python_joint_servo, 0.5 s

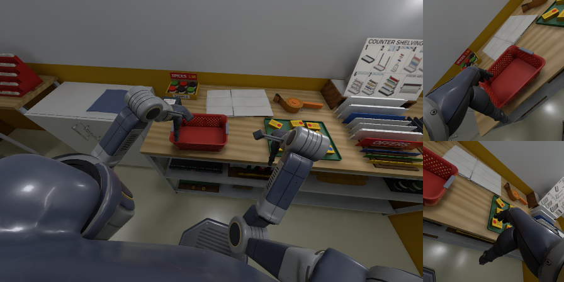R joints -58 33 50 117 -28 -98 -10, 459 -115 177, 0 0 -100, 100 0 0, 96, tips 15 -12 123, 21 106 124, 4 106 125, -13 107 122, -28 104 102. L joints 67 52 -66 124 42 -97 31, 435 251 214, 0 0 -100, -100 0 0, 96, tips 15 12 123, 21 -106 124, 4 -106 125, -13 -107 122, -28 -104 102. Torso joints 653. Base. Head 17 54. Camera 103 23 654, 56 17 -81, 30 -95 0
right.servo_j([-1.012, 0.577, 0.873, 2.050, -0.480, -1.710, -0.171])
right.gripper.move(0.096)
right.move_thumb(0.015, -0.012, 0.123)
right.move_index(0.021, 0.106, 0.124)
right.move_middle(0.004, 0.106, 0.125)
right.move_ring(-0.013, 0.107, 0.122)
right.move_little(-0.028, 0.104, 0.102)
left.servo_j([1.167, 0.909, -1.153, 2.168, 0.740, -1.696, 0.547])
left.gripper.move(0.096)
left.move_thumb(0.015, 0.012, 0.123)
left.move_index(0.021, -0.106, 0.124)
left.move_middle(0.004, -0.106, 0.125)
left.move_ring(-0.013, -0.107, 0.122)
left.move_little(-0.028, -0.104, 0.102)
torso.move(0.653)
base.move(0.000, 0.000, 0.000)
head.move(0.302, 0.944)

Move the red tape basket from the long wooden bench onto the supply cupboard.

right.servo_j([-1.011, 0.577, 0.873, 2.050, -0.480, -1.710, -0.172])
left.servo_j([1.106, 0.799, -1.475, 2.239, 0.172, -1.666, 0.756])
left.gripper.move(0.076)
left.move_thumb(0.015, -0.002, 0.125)
left.move_index(0.021, -0.090, 0.126)
left.move_middle(0.004, -0.092, 0.125)
left.move_ring(-0.013, -0.093, 0.122)
left.move_little(-0.027, -0.094, 0.107)
head.move(0.300, 0.945)
